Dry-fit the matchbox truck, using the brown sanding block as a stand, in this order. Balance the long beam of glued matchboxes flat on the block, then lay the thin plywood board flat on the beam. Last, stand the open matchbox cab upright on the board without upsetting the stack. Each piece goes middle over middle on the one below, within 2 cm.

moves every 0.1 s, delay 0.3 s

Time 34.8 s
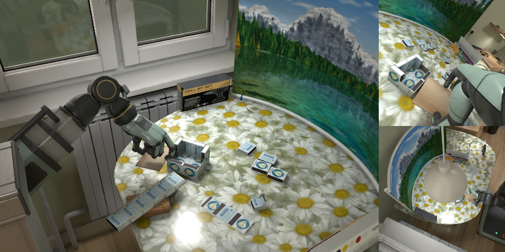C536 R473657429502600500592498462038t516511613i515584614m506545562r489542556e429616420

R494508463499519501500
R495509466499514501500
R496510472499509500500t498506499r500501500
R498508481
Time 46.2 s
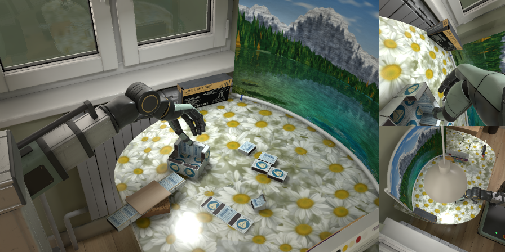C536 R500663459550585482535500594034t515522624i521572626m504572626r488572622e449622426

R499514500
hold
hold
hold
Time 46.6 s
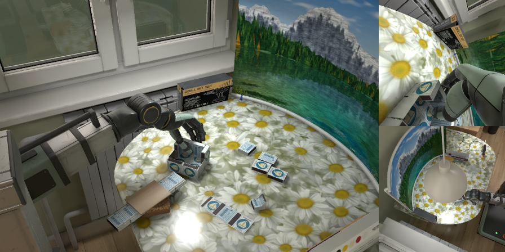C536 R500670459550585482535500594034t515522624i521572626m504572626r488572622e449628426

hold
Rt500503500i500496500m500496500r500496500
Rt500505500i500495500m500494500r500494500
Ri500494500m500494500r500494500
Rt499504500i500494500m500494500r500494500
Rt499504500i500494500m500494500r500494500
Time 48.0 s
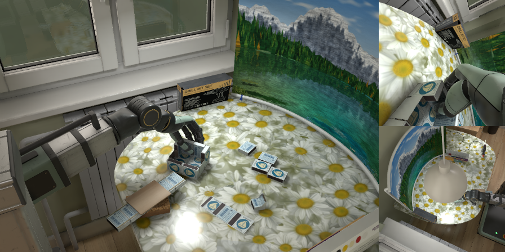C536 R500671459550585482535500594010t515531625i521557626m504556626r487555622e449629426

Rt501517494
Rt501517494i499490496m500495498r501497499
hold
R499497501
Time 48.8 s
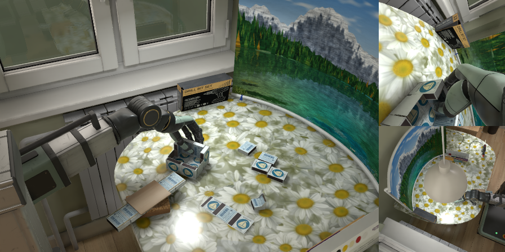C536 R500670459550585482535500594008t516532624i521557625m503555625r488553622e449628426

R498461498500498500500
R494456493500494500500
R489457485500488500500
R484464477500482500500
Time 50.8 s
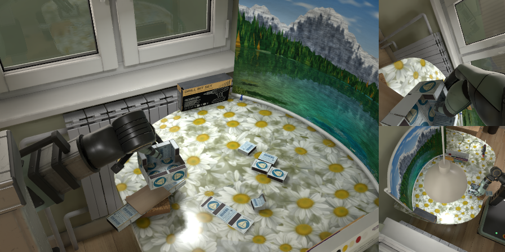C536 R473647424542584533438500579008t516532625i521557625m504555626r488553622e448611382

R480509478499491501500
R486508485
hold
hold
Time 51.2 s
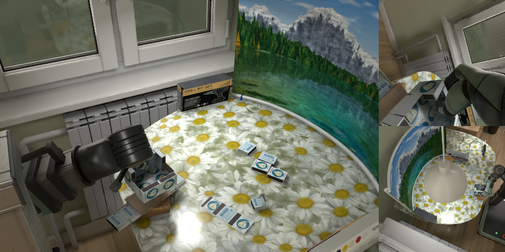C536 R465649415535585540425500566008t516532625i521557625m504555626r488553622e447613375

R499500500
hold
hold
R499503501500498500500
R499506501500497500500
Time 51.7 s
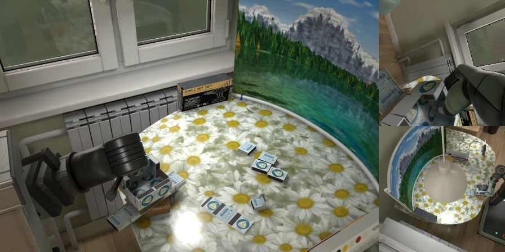C536 R463651413534585540424500565008t516532625i521557625m504555626r488553622e445614374

R499511501500496500500
R500513501
R500513501499497499500
R500511501t498517494i499490497m500496498
R499509501
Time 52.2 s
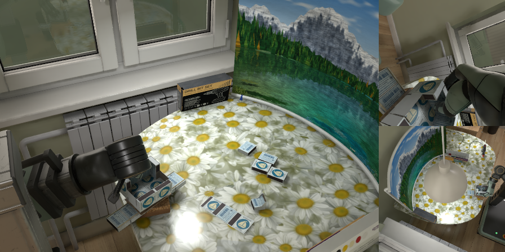C536 R463654413533585542422500563008t516532625i521557625m504555626r488553622e446617374

R499506501
R499504501500500500500
hold
hold
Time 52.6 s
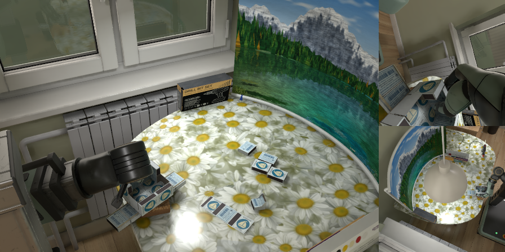C536 R463657413533585542421501561008t515532625i521557626m504555626r488553622e446619375

hold
Rt499513496i500492497m500497498r500498499
R500500500t500504499i500497499m500499499r500499500
Rt500499500i500501500m500501500r500501500
hold
Ri500501500m500501500r500501500
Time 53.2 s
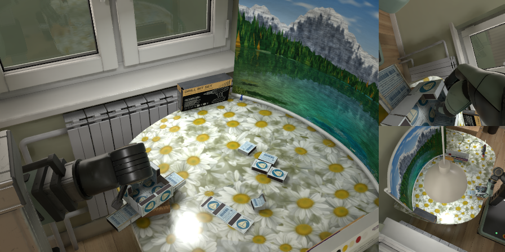C536 R463658413533585542421500561009t515532625i521557626m504555625r487553622e446620375

R499500501t500499500i500501500m500501500r500501500
Rt500497500i500503500m500503500r500503500
R499499501t500494500i500508500m500508500r500508500
R500494501t500492500i500510500m500511500r500510499
R500489501t500492500i500510500m500511500r500513499
R500481501t500496500r500510500
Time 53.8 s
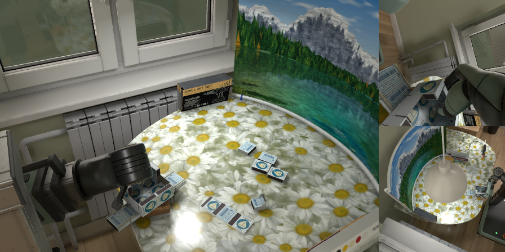C536 R463658413533585542421500561016t515529625i521560626m504559626r487557622e446620374

R499474501t500499500
R499468501t500501500
R499466501
R500470501
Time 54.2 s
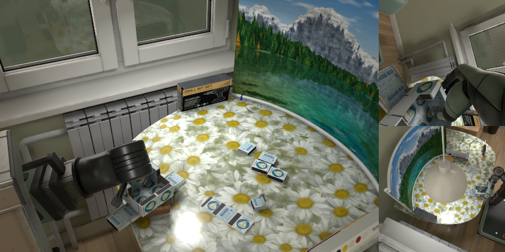C536 R463654413533585542421500561035t515521625i521571626m504571626r487571622e447616375

R500477501
R499486501
hold
hold
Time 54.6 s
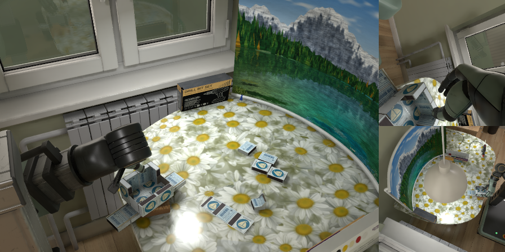C536 R463644413533585541421501561035t515522625i521572626m504571626r487572622e447608375

R500499500
R500499500
hold
R499497501
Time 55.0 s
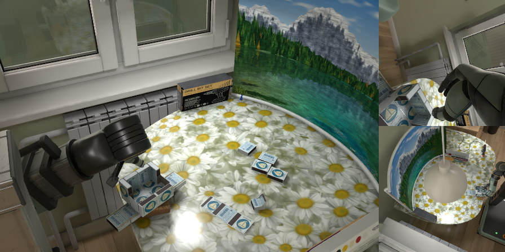C536 R463642413533585542421500561035t515522625i521572626m504571626r487572622e447607375

R499491501e500492500
R499482501e500483500
R500473501e501474500
R500467501e501468499
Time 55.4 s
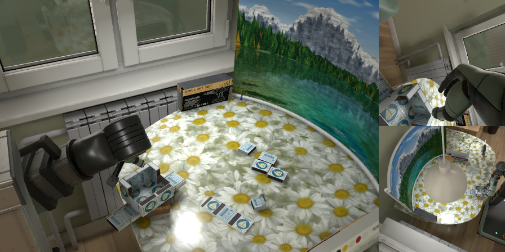C536 R463641413533585542421500561035t515522625i521572626m504571626r487572622e447606375

R500466501e501467499
R499467501e500468500
R499469501e500470500
R499474501e500474500
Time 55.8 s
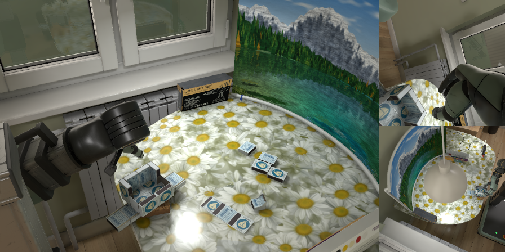C536 R463631413533585542421500561035t515522625i521572626m504571626r487572622e448596375

R500482501e500481499
hold
hold
hold
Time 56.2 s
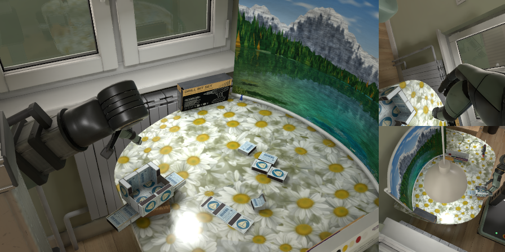C536 R463622413533585542421500561035t515522625i521572626m504571626r487572622e448588375

hold
hold
hold
hold
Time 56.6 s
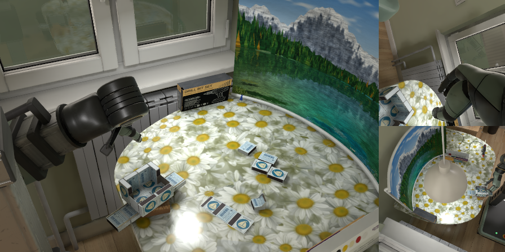C536 R463622413533585542421500561035t515522625i521572626m504571626r487572622e448587375

hold
hold
hold
hold
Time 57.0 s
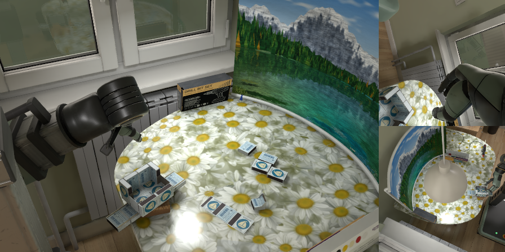C536 R463622413533585542421500561035t515522625i521572626m504571626r487572622e448587375

hold
hold
hold
hold
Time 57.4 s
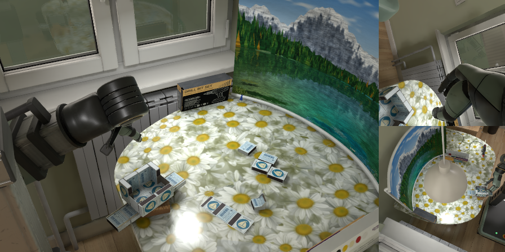C536 R463622413533585542421500561035t515522625i521572626m504571626r487572622e448587375

done
